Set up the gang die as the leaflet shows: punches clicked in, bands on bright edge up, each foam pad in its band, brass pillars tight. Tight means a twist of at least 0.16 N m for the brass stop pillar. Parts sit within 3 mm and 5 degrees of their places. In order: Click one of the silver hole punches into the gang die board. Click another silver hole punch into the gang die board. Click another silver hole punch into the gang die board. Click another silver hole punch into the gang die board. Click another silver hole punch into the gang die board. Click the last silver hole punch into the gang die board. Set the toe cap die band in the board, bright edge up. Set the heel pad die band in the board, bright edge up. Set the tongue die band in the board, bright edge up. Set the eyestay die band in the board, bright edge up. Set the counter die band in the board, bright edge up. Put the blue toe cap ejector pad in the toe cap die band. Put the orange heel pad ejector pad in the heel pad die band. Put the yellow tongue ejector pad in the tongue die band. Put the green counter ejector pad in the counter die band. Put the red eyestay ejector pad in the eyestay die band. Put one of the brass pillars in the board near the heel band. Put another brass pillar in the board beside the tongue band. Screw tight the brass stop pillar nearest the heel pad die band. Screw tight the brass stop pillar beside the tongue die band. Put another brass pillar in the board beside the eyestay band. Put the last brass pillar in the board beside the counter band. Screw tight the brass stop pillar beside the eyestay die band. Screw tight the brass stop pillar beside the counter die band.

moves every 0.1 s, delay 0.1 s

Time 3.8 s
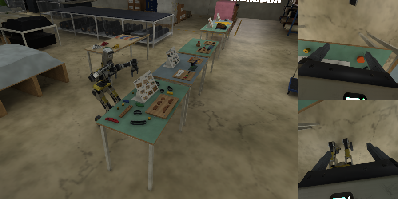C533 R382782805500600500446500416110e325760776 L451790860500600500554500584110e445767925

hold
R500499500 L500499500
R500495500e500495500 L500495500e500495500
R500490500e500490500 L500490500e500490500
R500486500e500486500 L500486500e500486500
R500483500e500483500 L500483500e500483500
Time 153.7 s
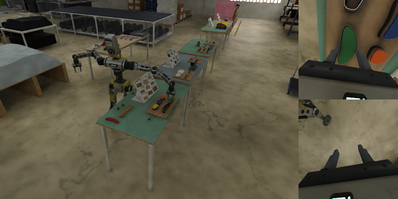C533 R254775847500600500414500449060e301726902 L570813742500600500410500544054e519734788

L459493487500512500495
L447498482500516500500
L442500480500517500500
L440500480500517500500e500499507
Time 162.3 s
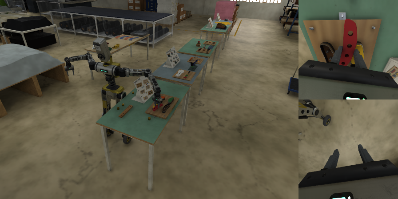C533 R239775819500600499409500459060e292726868 L532809693499600499419500559036e498733753

L546504515500486499500
L532507510500490499500
L517505504
L505502500500499499500
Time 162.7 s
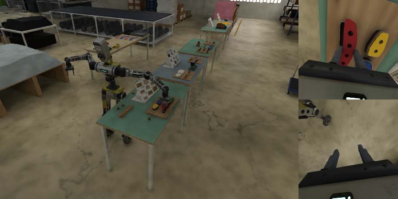C533 R239775819500600499409500459060e292727868 L550811699499600499410500543036e498737745

L500500500
hold
hold
L502502499
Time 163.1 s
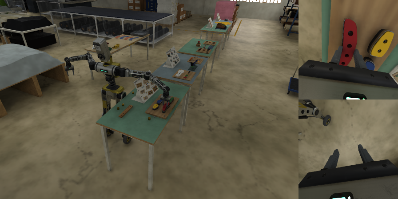C533 R239775819500600499409500459060e292727868 L550811700500600499410500543036e498736745

L503503500500501500500
L502503500
L501503500
L500506500
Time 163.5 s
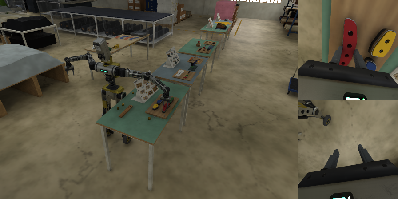C533 R239775819500600500409500459060e292727868 L551812700500600499410500544036e498737744

L500508500
L500508500
L500508500
L500506500
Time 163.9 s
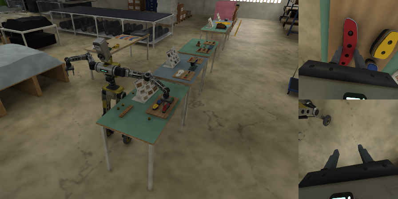C533 R239775819500600500409500459060e292727868 L551815700500600499410500544036e497739743

L500503500500500500514
L500501500500500500508
hold
hold
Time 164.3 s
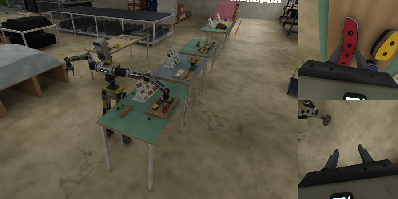C533 R239775819500600499409500459060e292727868 L551817700500600499410500544044e497740742

L500497500
L500485500
L498475498
L484482487501499500500
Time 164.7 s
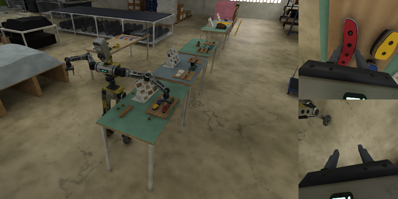C533 R239775819500600500409500459060e292727868 L551813699500600499410500544044e498736744

L470495473500497500495
L461502464500496500500e500498497
L458503461500496500500
L457503460500496500500
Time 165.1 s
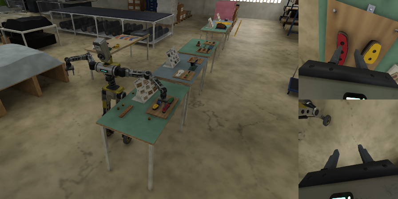C533 R239775819500600500409500459060e292726868 L538810687500600499408500540039e498734743

L457503461500496501500
L456503460500496501500
L457503461500496500500
L458504462500496500500
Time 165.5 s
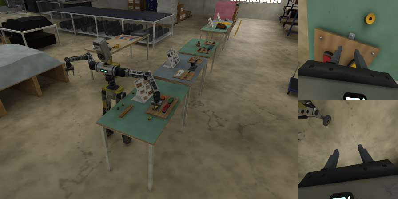C533 R239775819500600500409500459060e292726868 L517812668500600500406500534039e496732733

L461505465500496500500
L471510473500497500500
L481513483
L491509492499499500500
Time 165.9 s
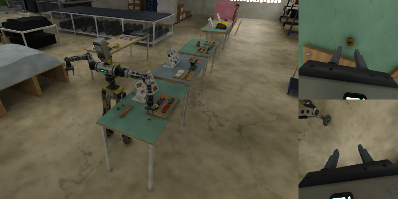C533 R239775819500600500409500459060e292726868 L505815656500600500405500530039e491732721

hold
L500500500
hold
L500502500
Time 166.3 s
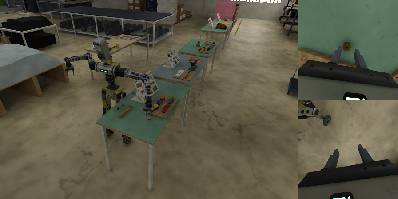C533 R239775819500600499409500459060e292726868 L503816655500600499404501529039e491732721

L503507501
L505514501
L504520501
L501522500
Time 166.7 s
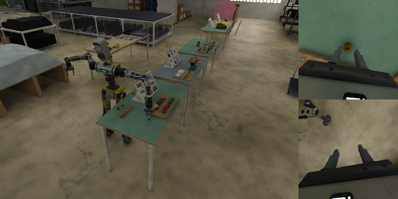C533 R239775819500600499409500459060e292726868 L504821655500600499404501529039e490733718

L500515500
L500507500500500500476
hold
hold
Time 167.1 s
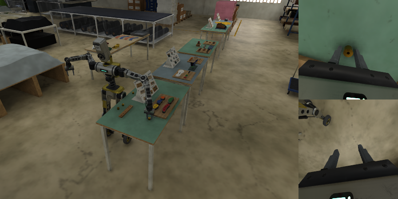C533 R239775819500600499409500459060e292726868 L504826655500600499404500529026e488733715

hold
R501502498500498500479 L500498500
R507510491500488500500 L500486500
R513521481500475500500 L497474500500497500500
